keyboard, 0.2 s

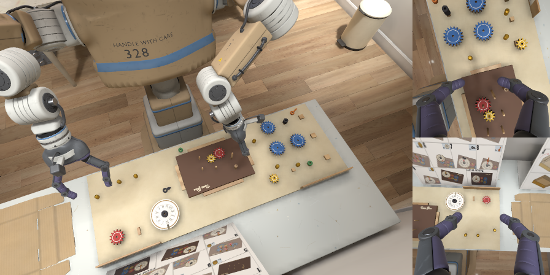R -305 582 149, 17 87 -47, -94 0 -34, 72, tips 0 -44 146, 0 44 147. L 117 724 346, 33 94 4, 14 -1 -99, 58, tips 0 37 138, 0 -37 138. Base. Camera 1651, -2 90 44, 100 2 0

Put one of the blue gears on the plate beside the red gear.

L> d43 r1 w7 e1 l2
